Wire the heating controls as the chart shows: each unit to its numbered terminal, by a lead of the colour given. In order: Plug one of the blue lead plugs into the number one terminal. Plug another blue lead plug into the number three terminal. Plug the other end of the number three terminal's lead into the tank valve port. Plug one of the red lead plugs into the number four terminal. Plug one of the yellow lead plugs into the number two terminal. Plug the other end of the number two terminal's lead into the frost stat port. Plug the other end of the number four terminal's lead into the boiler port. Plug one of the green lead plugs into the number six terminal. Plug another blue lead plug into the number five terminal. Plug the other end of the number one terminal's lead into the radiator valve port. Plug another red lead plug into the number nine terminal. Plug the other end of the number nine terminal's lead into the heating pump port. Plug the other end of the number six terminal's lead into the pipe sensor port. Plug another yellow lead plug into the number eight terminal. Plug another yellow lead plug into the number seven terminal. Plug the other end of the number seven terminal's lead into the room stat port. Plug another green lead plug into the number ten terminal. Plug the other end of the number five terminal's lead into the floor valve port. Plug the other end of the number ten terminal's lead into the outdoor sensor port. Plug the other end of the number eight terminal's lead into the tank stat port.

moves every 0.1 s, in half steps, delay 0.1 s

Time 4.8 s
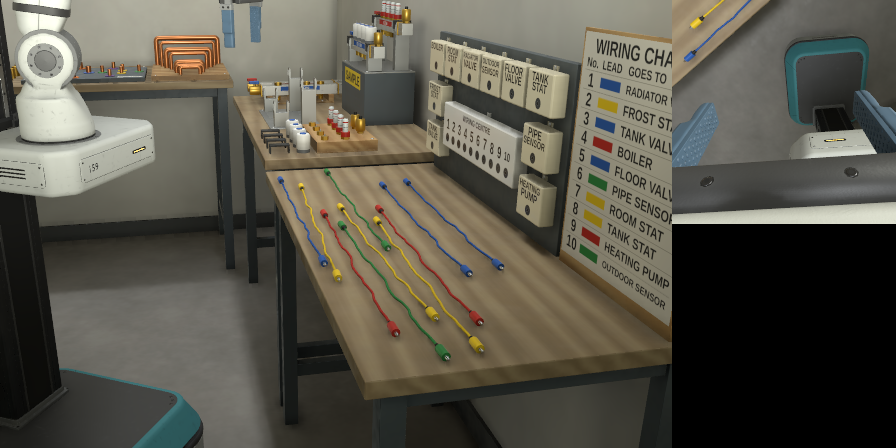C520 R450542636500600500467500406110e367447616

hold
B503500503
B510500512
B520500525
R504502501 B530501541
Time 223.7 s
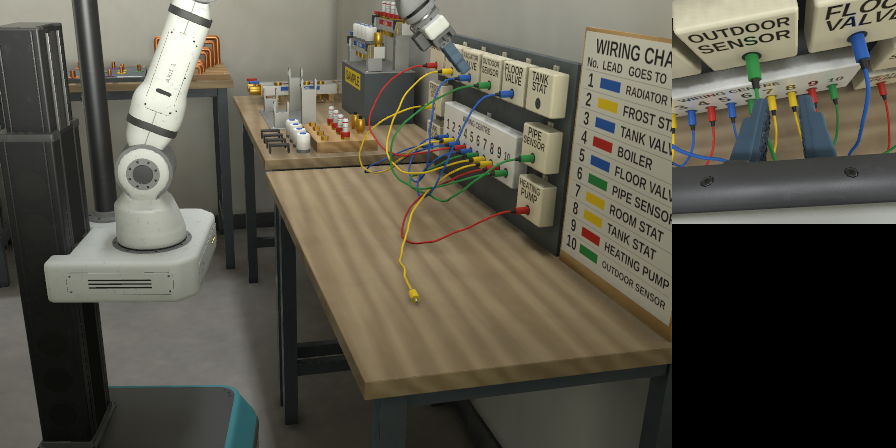C520 R564554628565576506509500400023e436508613

R453524403500538502500
R457532402500538500500
R461538403500538500500
R465544403498538502500
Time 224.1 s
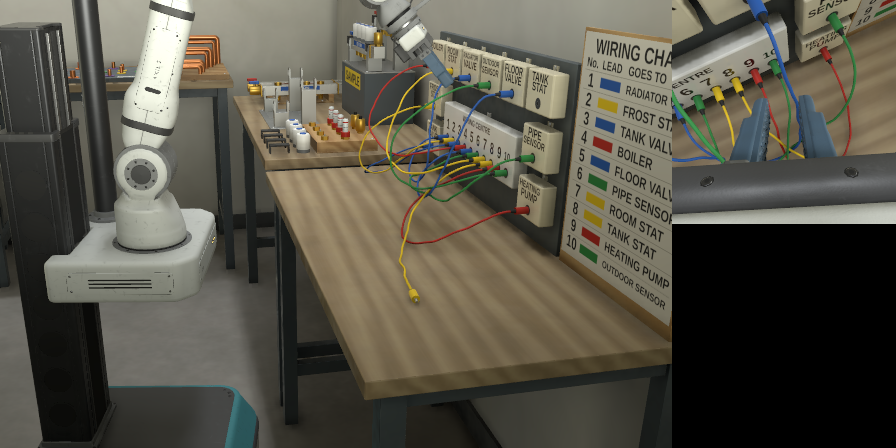C520 R554559608564576489482501402023e425505610

R469550404498538502500
R470552406500538500500
R472554408500538500500
R474558409500538500500
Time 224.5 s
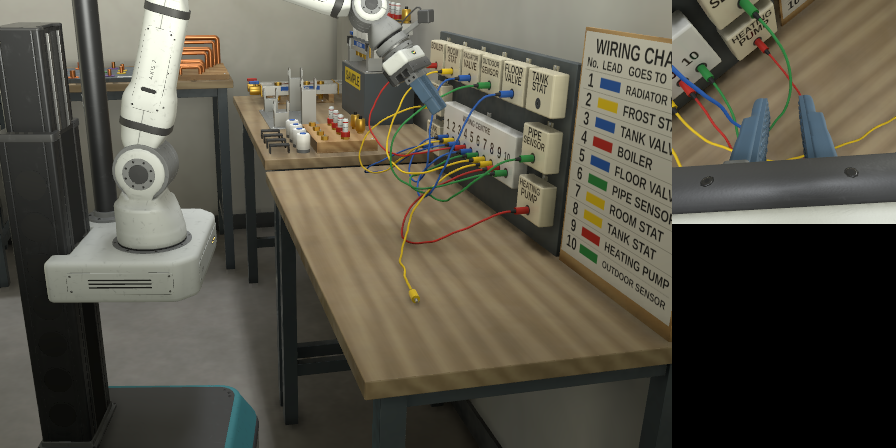C520 R548569589558577472456501410023e423504608

R476560411498538502500
R476562409500540502500
R478562411500540500500
R479566414500538500500
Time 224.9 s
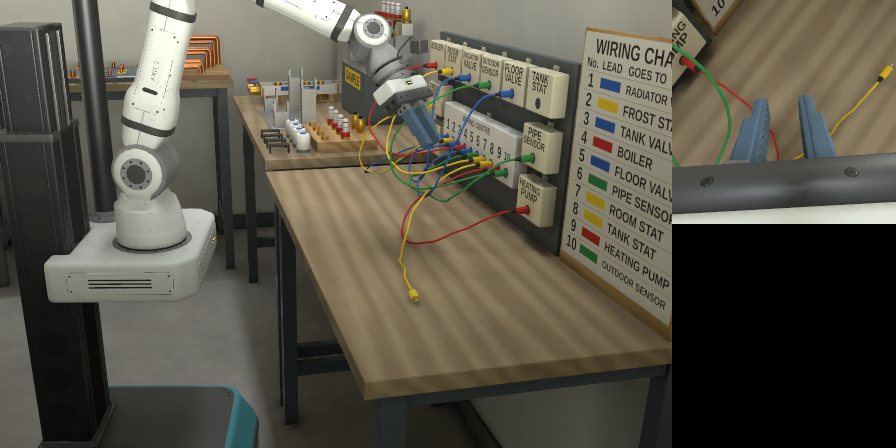C520 R543581570548577458434500425023e427505606

R481566416498538500500
R481568416500538500500
R481568418500538500500
R479568418500538500500
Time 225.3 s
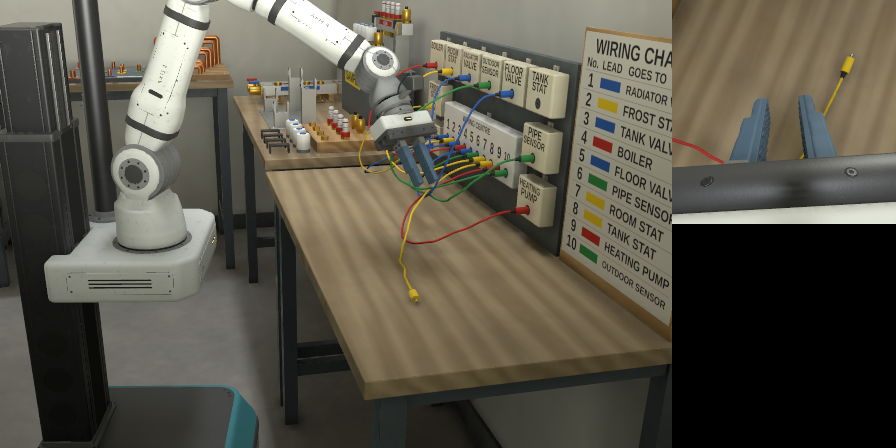C520 R539595553535577447416501445023e435508602

R480570420500538502500
R480572420500538502500
R480572422498538500500
R479570428498534500500
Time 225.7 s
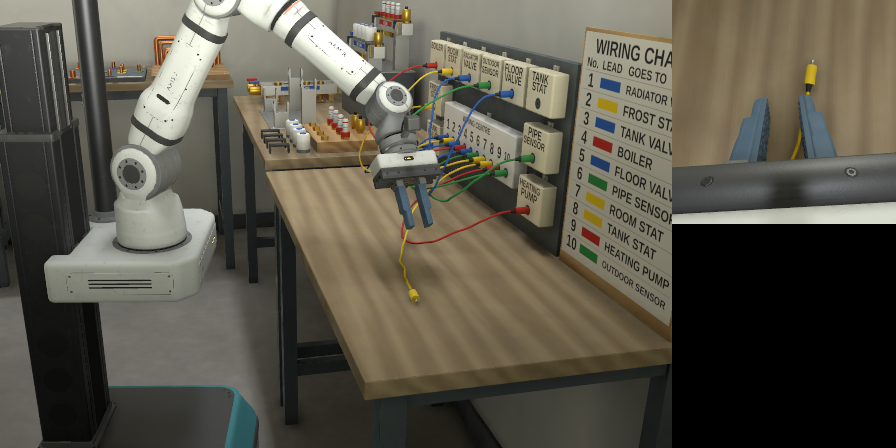C520 R535610536519577439405500470023e447514596

R481564438500528500500
R485546455500518500500
R491522478
hold
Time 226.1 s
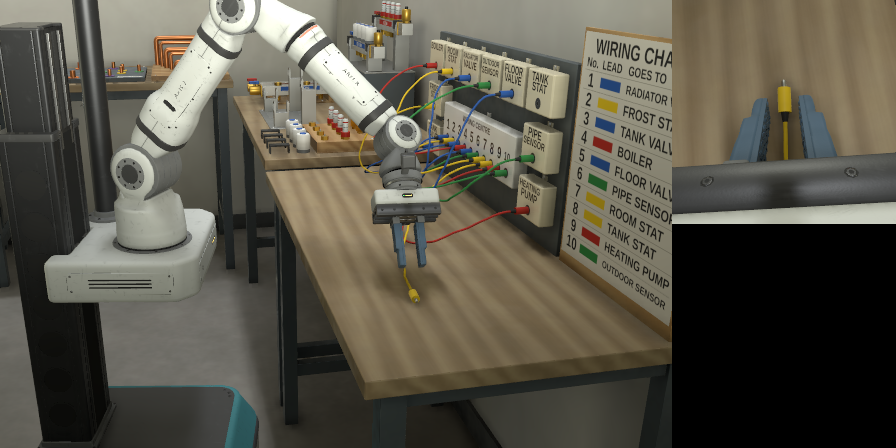C520 R531621525508577437401500487023e456521589

R502498502500500500500
R502498500
hold
R501510494500502500500
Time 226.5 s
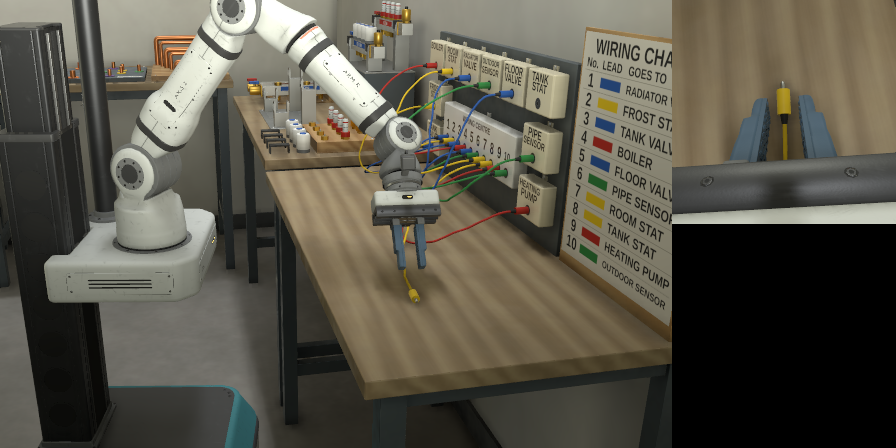C520 R531621525508577436401500487023e456521588

R504530485500504500500
R505542479500504500500
R504538485
R501530492
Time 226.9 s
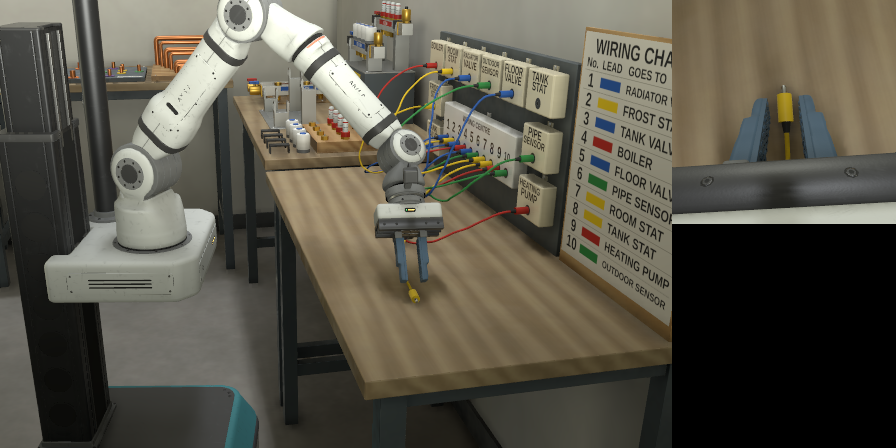C520 R532627522507577436401500489023e460524586

R500528498
R498524500
hold
hold
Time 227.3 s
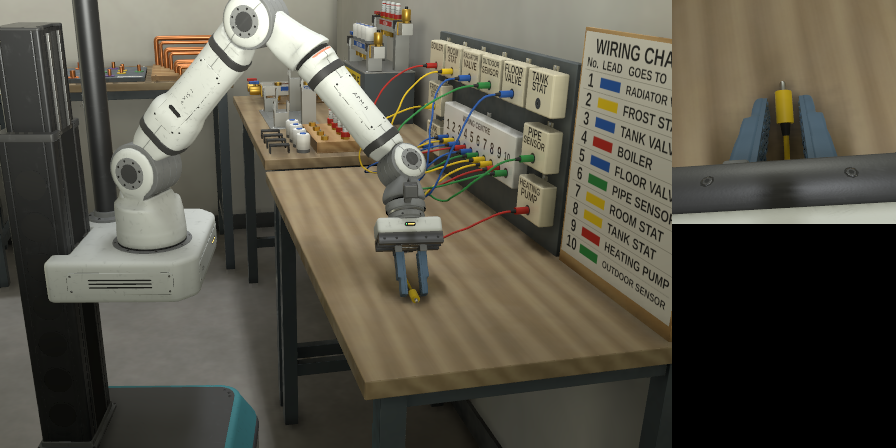C520 R532632521507577436401500489023e463527585

hold
R500500500500500500477
hold
hold
hold
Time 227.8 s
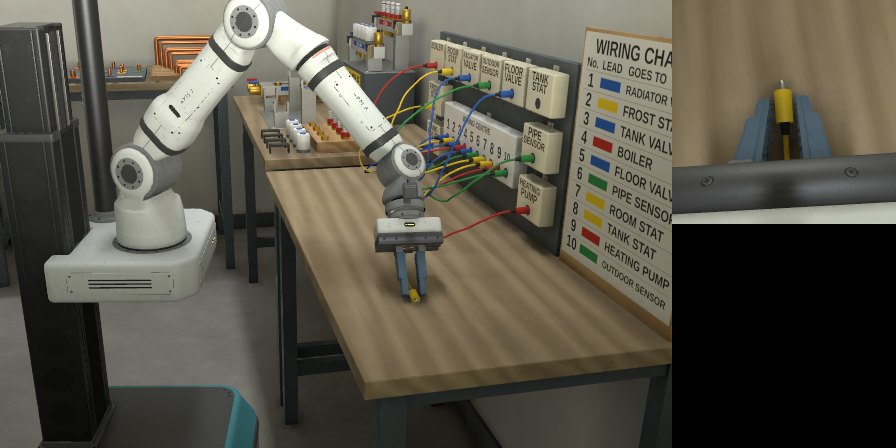C520 R532633521507577436401500489014e463527585

hold
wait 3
R502468500
R504436503500496500500
R508412511500482500500
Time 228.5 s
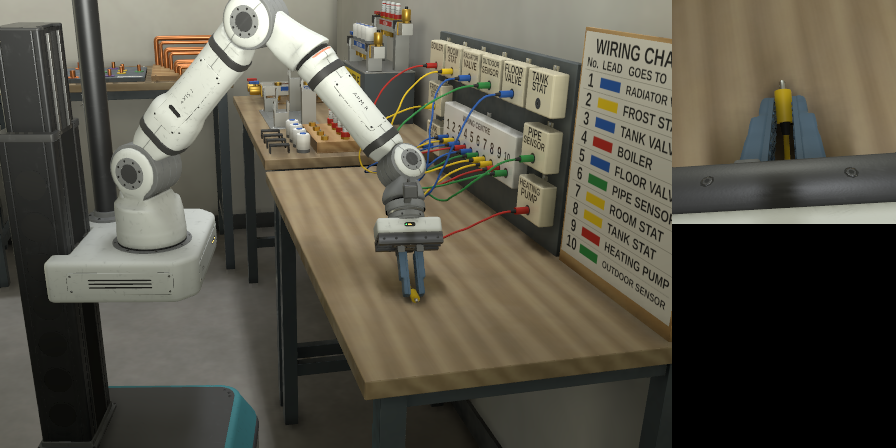C520 R532631521507577436401500489012e462526585

R513412520500468500500
R520416529500462500500
R523424534500460500500
R528430539500460500500
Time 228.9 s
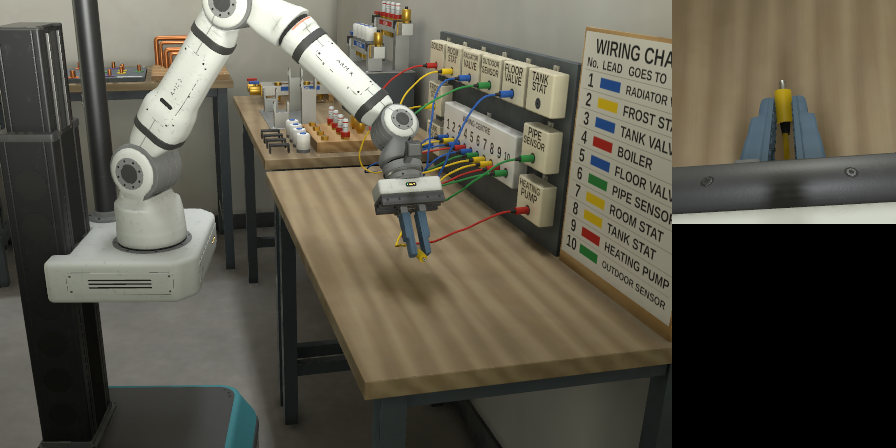C520 R535613525519577439404500471012e451518589

R530434543500460500500
R531434547502460500500
R531438549502458500500
R533438550500458498500
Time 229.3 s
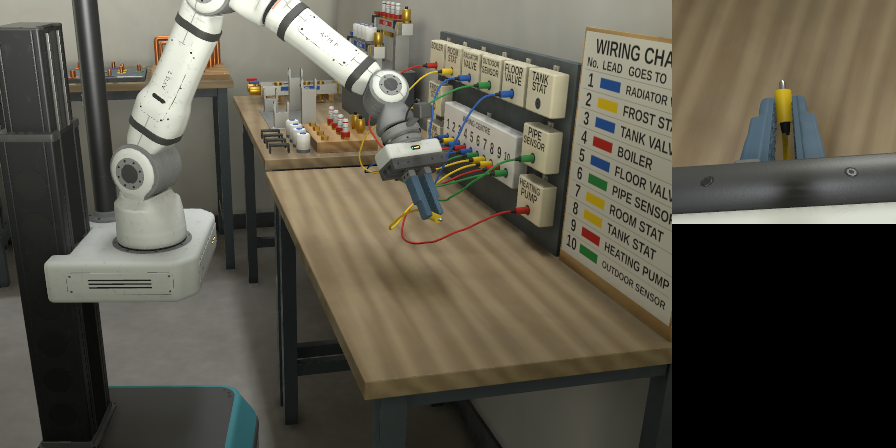C520 R541600534535577446416499445012e443512594

R534440552500460498500
R534442554500460500500
R534444556500460500500
R535446558500458500500
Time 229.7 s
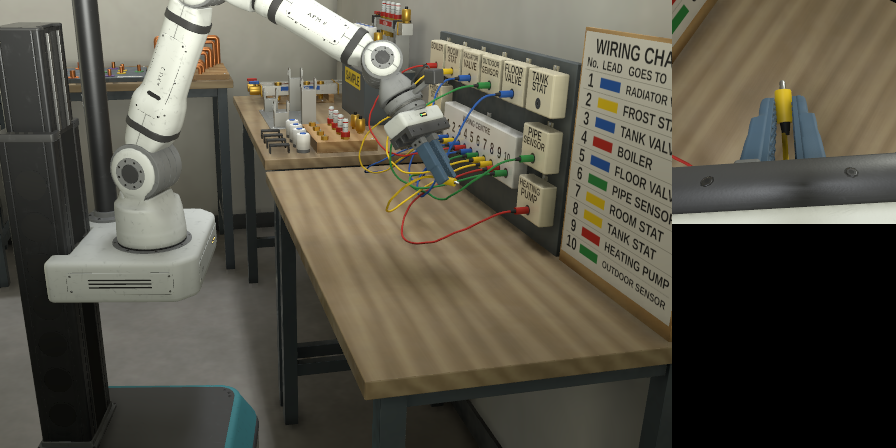C520 R547587544549577458435500424012e437509597

R537448559500458500500
R539450559500458500500
R539452559500460500500
R543454560500460500500
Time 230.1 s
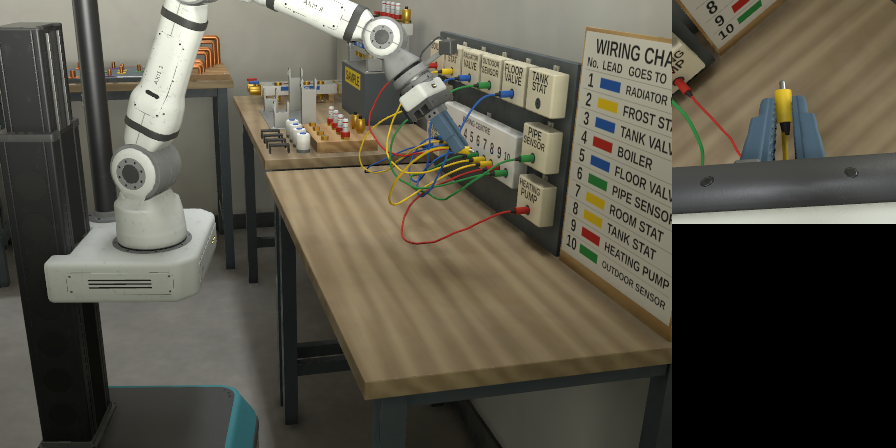C520 R555577556559577474460500409012e435508598

R545456560500458500500
R547460560500458500500
R549464560502458500500
R553470559502460500500
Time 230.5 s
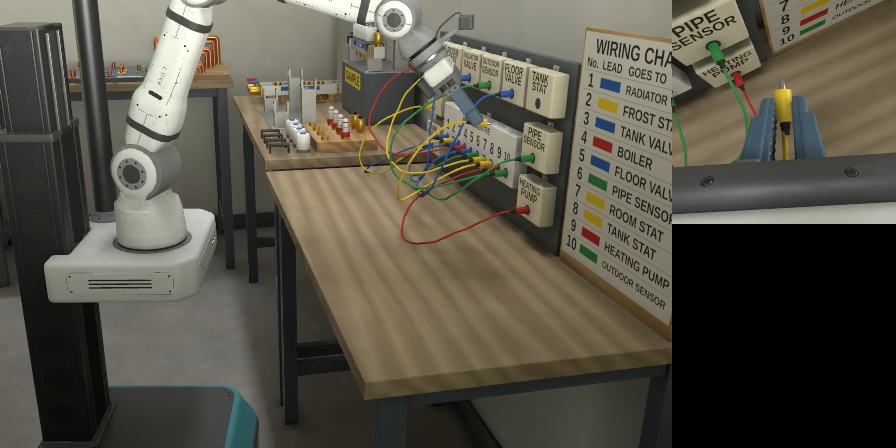C520 R564567569563577492487500401012e438509598

R558476554500460498500
R563488547500464498500
R563500536500472500500
R543506521500484500500
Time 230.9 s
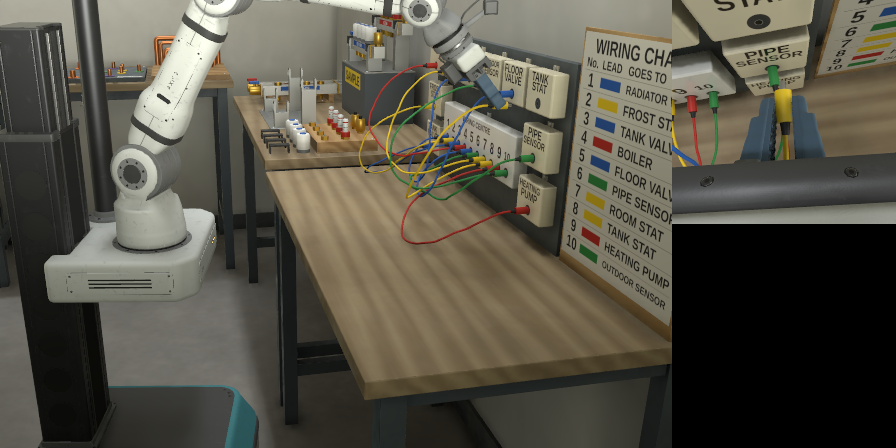C520 R575562580563577510515500401012e448514597

hold
R498496502
hold
hold
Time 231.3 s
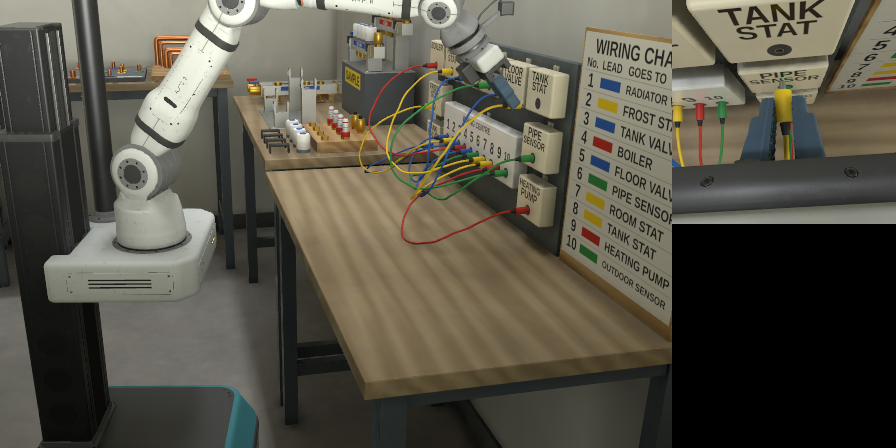C520 R581563582563577514522500402012e454518596

hold
hold
R514498502
R525496506
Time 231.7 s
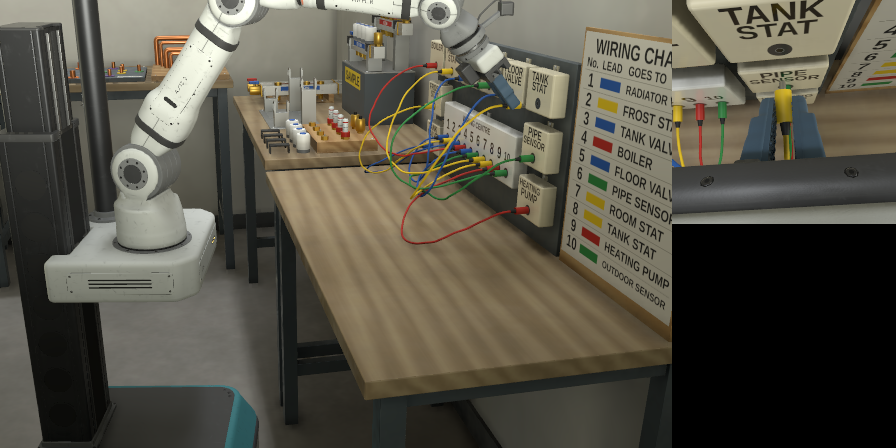C520 R581563583563577514522500402012e454518596

R533498507
R529498507
R523500506500500498500
R521502505
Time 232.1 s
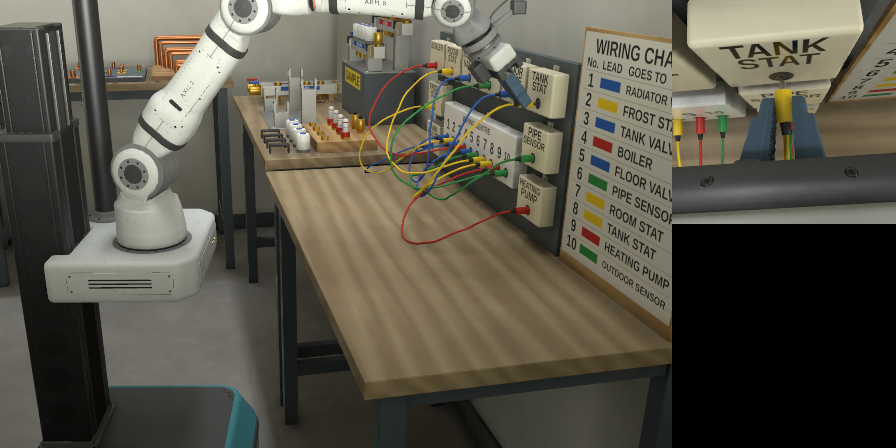C520 R587563584562577514522500402012e459521596

R518502503501500496500
R522502503
R522502503
R523504506501500496500
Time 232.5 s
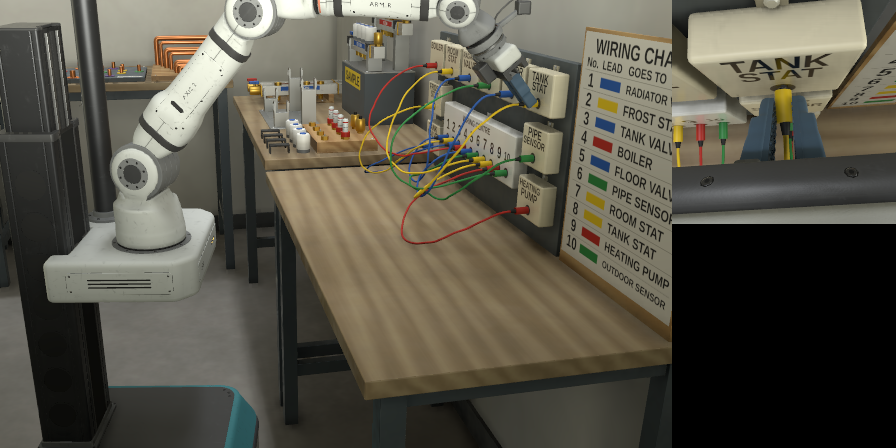C520 R589563584563576514522500403012e462524596

R520504503501500494500
hold
hold
R508502501500500498500
R498500498500500502500
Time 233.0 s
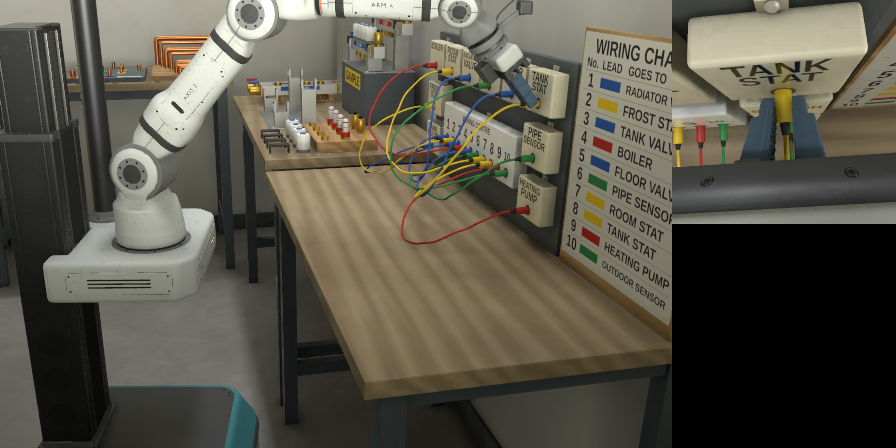C520 R590563584563576514522500403012e463524596

R494498497
hold
hold
R496498497500502502511
hold
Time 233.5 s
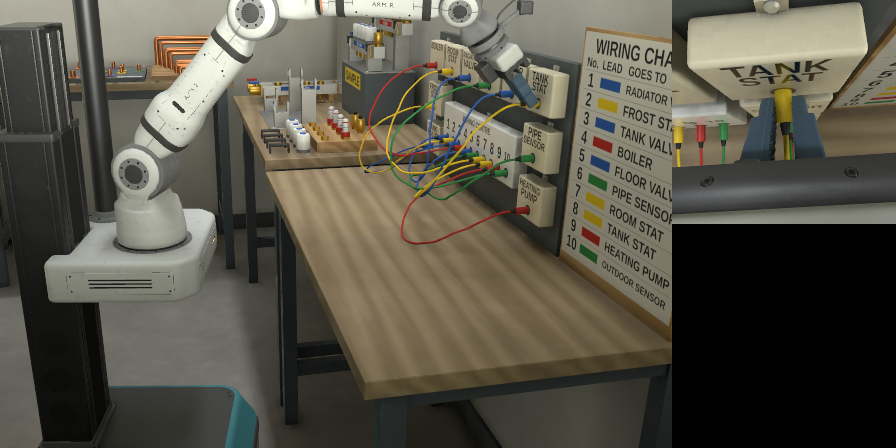C520 R590563584563577515522500403012e462524596

hold
R496500497500500500500
R496496499
R480476497
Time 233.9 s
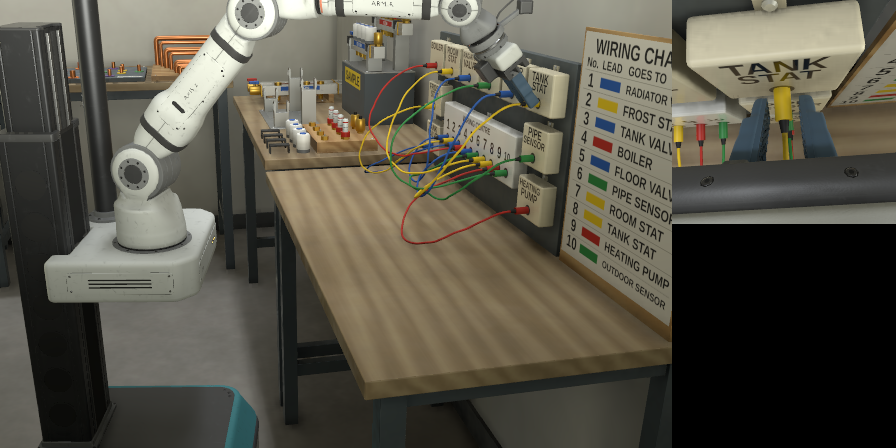C520 R589563584562577514522500402023e462524596

R460452494
R432440495
R411444502500500500540
R395454508500500500540
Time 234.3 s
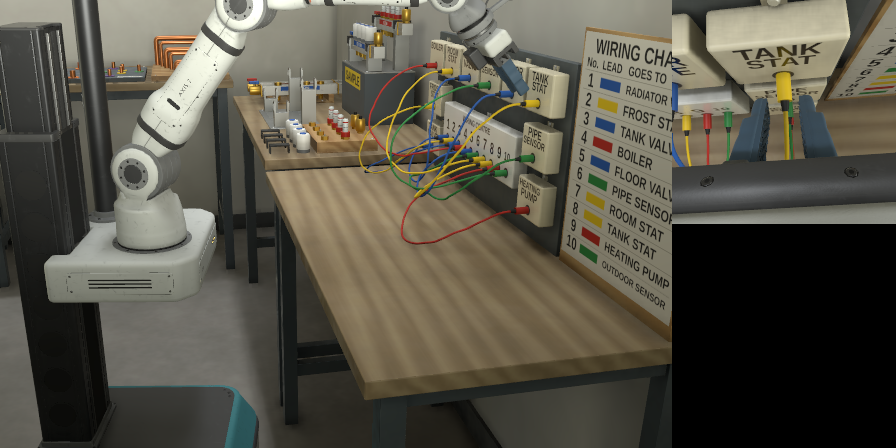C520 R582555583562577514522500402023e455519596

R390462507500500500540
R390474507500500502540
R389478509500500502540
R387482510500500502540
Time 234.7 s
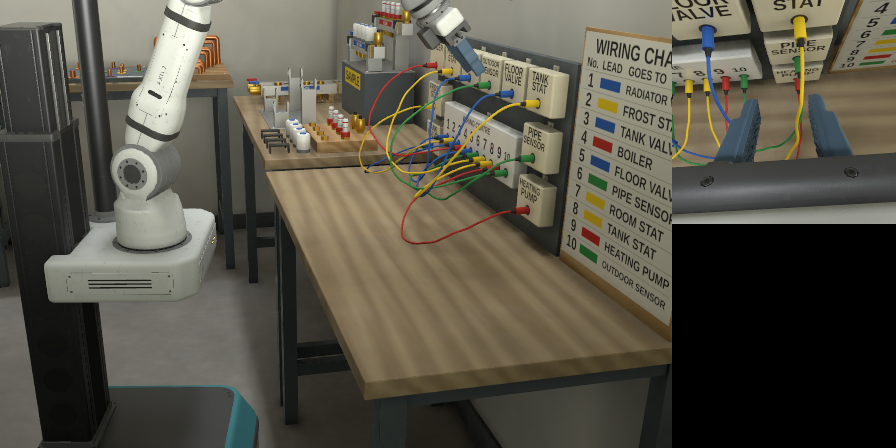C520 R560547585563577514522500402043e434508600

R388484506500498500540
R397484500500498500540
R416484495500500502540
R450488496
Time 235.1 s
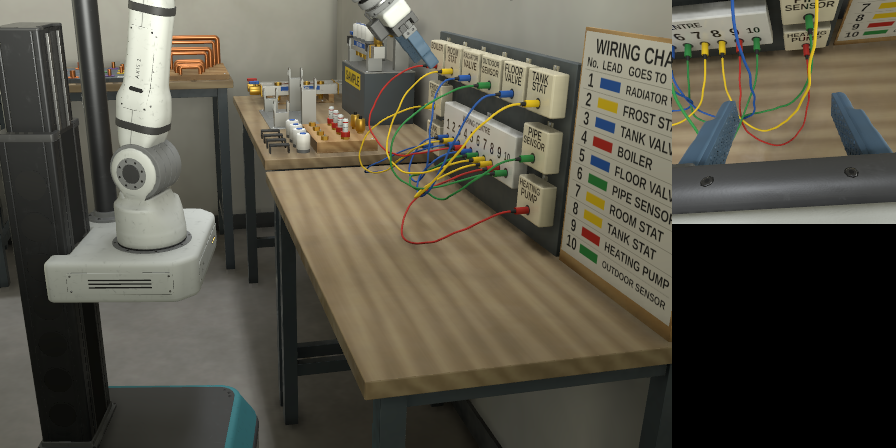C520 R538544586563576514522500402079e412502605

R482496497
hold
hold
hold
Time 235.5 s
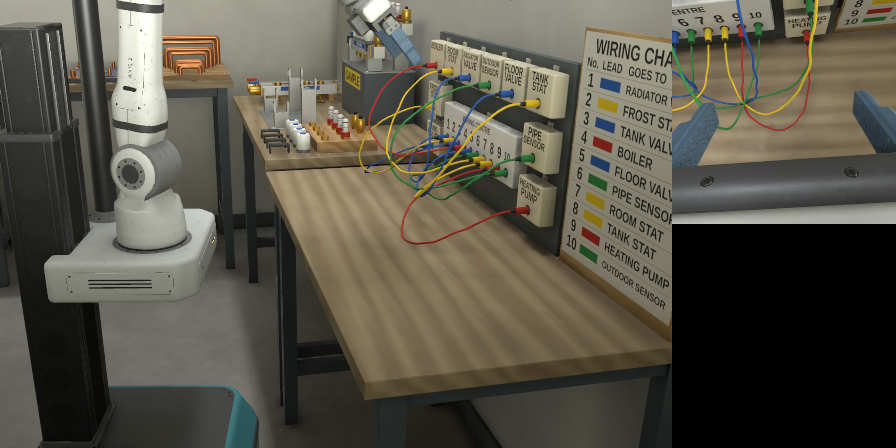C520 R531543586562577514522500402110e407502607

hold
R500500500
hold
hold
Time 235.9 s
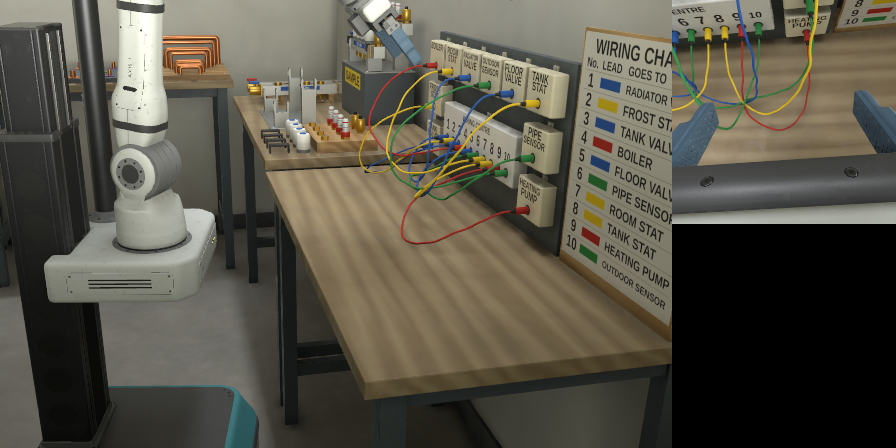C520 R531543586562577514522500402110e407502607

hold
hold
hold
hold
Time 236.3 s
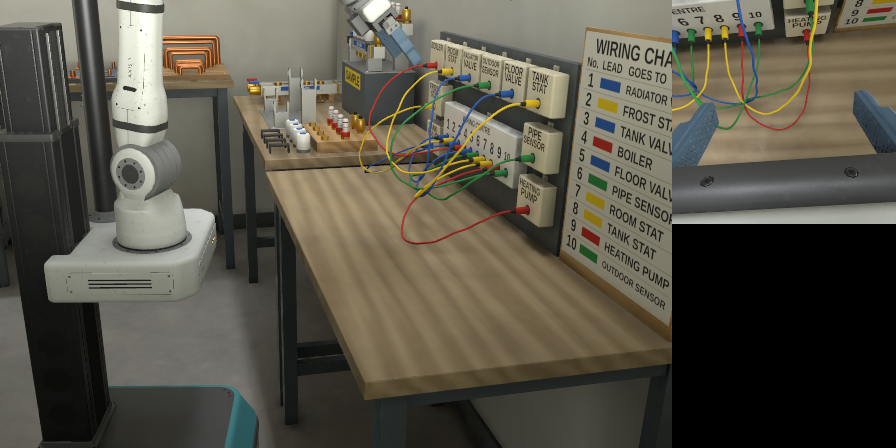C520 R531543586562577514522500402110e407502607

done
